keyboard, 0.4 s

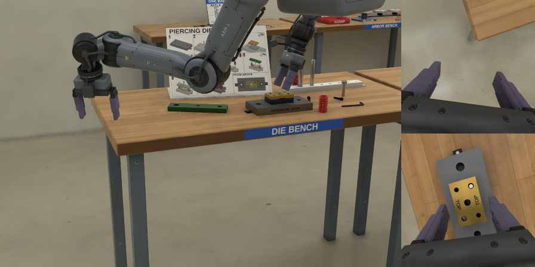R 297 473 1924, -36 93 -12, -23 4 97, 72. L -302 449 1494, 6 97 24, 98 -1 -19, 94. Base. Camera 566, 0 32 95, 100 1 0

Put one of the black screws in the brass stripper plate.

R> d17 r11 w15 k12 e29 l5 x40
